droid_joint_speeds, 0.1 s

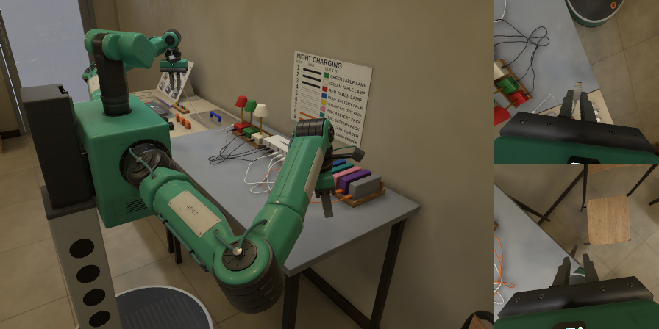R joints 123 90 -101 125 -92 102 -112, 427 -485 216, 21 -14 -97, -57 -82 0, 25. L joints 148 82 -117 112 107 -116 -92, 412 488 309, 0 3 -100, -83 56 1, 15. Torso joints 537. Base. Camera -145 -1023 723, 47 76 -45, 85 -52 1

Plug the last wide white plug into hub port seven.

[0.00, 0.00, 0.00, 0.00, 0.00, 0.00, -0.01, 0.77, 0.04, -0.01, -0.03, 0.00, 0.02, 0.00, 0.01, 1.00, -0.003, 0.000, 0.000, 0.00]
